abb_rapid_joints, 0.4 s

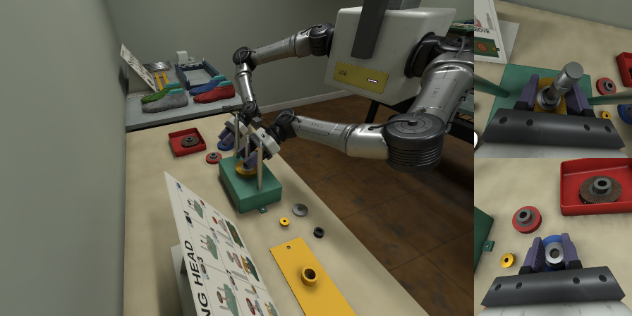R joints 63 58 -103 116 -6 -59 -80, 522 -276 39, 84 0 -54, 0 -100 0, 31. L joints 77 21 -101 104 14 -71 -88, 584 -5 130, 82 -17 -54, -20 -98 0, 48. Torso joints 310. Base. Camera 907 492 572, -40 -69 -60, -85 52 -4
T_ROB_R: MoveAbsJ [63.4,57.5,-103.3,116.4,-5.8,-59.1,-79.9], vmax, fine, tool0;
T_ROB_R: g_MoveTo 30.6;
T_ROB_L: MoveAbsJ [76.7,20.8,-101.0,104.1,14.5,-70.7,-88.2], vmax, fine, tool0;
T_ROB_L: g_MoveTo 47.7;
Set_torso [309.9];
Set_base [0.0,0.0,0.0];

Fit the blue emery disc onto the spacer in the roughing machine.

T_ROB_R: MoveAbsJ [67.2,58.2,-102.0,123.2,-0.3,-63.8,-84.1], vmax, fine, tool0;
T_ROB_R: g_MoveTo 0.0;
T_ROB_L: MoveAbsJ [76.9,24.0,-101.0,112.3,13.8,-76.0,-86.9], vmax, fine, tool0;
Set_base [0.0,0.1,0.0];
